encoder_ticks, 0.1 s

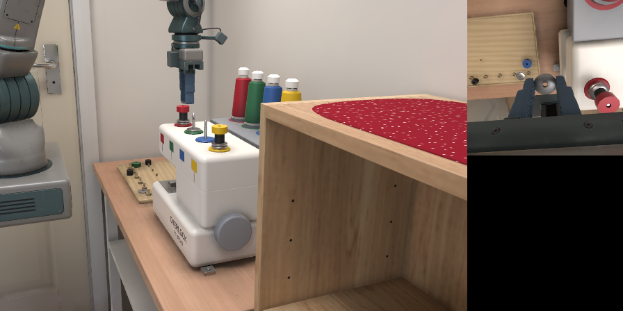R joints 56 19 67 116 -20 57 20, 465 2 974, 0 0 -100, 1 -100 0, 27. Torso joints 449. Camera 114 -1116 1160, 38 88 -27, 92 -39 2
2690,2261,2805,3371,1815,2701,2272,27,449

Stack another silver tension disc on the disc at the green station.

2850,2214,2844,3363,1866,2734,2122,1,450
